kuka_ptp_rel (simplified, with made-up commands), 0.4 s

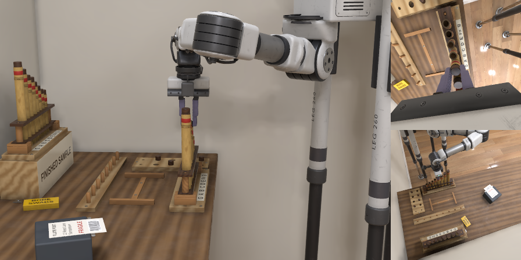R joints -38 102 86 139 79 83 8, 504 -172 955, 0 0 -100, -94 33 0, 21. Torso joints 655. Base. Camera 898 1299 1308, -26 -93 -24, -96 27 -1

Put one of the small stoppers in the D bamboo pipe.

PTP_REL {A1 0.03, A2 -0.03, A3 0.05, A4 0.00, A5 0.03, A6 -0.02, A7 -0.01}
GRIP(35.0)
